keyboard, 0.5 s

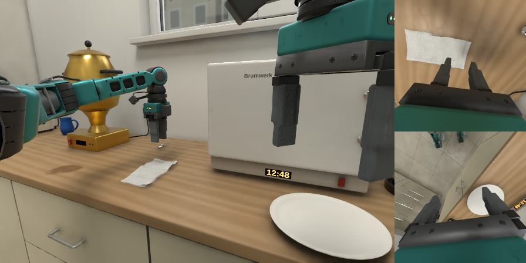R 126 65 209, 0 100 0, -33 0 94, 94. L -140 180 729, -1 100 -1, 36 2 93, 41. Camera 280, 0 22 98, 100 2 0

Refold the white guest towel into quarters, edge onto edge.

L> d8 f77 w1 x5
